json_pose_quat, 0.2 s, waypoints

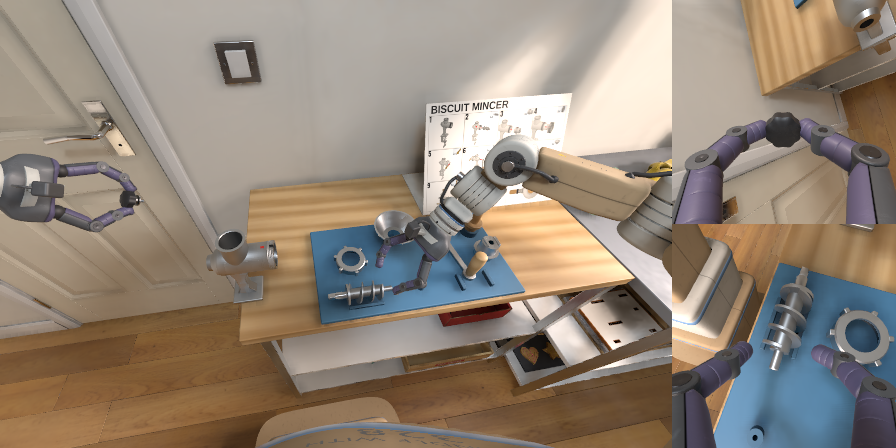R 372 -170 84, -16 61 -78, 97 26 0, 51, tips 0 -36 146, 0 32 146. L 497 299 255, 49 -50 -72, -74 20 -64, 23, tips 0 19 145, 0 -20 146. Base. Head -9 49. Camera 99 -11 583, 65 -11 -75, -16 -99 0
{"right": {"position": [0.372, -0.170, 0.084], "rotation": [0.264, -0.573, -0.748, -0.205], "gripper": 0.051, "thumb": [0.000, -0.036, 0.146], "index": [0.000, 0.032, 0.146]}, "left": {"position": [0.497, 0.299, 0.255], "rotation": [0.070, -0.516, 0.770, -0.369], "gripper": 0.023, "thumb": [0.000, 0.019, 0.145], "index": [0.000, -0.020, 0.146]}, "base": [0.000, 0.000, 0.000], "head": [-0.159, 0.849]}

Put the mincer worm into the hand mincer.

{"right": {"position": [0.373, -0.169, 0.079], "rotation": [0.247, -0.580, -0.753, -0.189], "gripper": 0.054, "index": [0.000, 0.034, 0.146]}, "left": {"gripper": 0.008, "thumb": [0.000, -0.004, 0.134], "index": [0.000, 0.015, 0.127]}, "head": [-0.156, 0.849]}
